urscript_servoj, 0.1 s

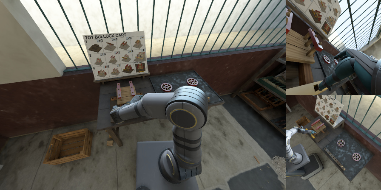R joints -11 16 47 126 -80 81 137, 398 172 930, 39 -27 -88, 73 -49 48, 59, tips 13 -10 103, 13 86 105, 5 37 63. Torso joints 479. Base. Camera 17 157 1448, 65 -2 -76, -3 -100 0
servoj([-0.1964, 0.2742, 0.8227, 2.2044, -1.3977, 1.4215, 2.3859])
rq_move(69)
set_thumb([0.013, -0.010, 0.103])
set_index([0.013, 0.086, 0.105])
set_middle([0.005, 0.037, 0.063])
set_torso([0.479])
set_base([0.000, 0.000, 0.0000])

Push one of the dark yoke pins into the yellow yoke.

servoj([-0.1292, 0.1366, 0.8429, 2.1772, -1.2499, 1.3526, 2.1835])
rq_move(119)
set_thumb([0.013, 0.001, 0.104])
set_index([0.013, 0.074, 0.105])
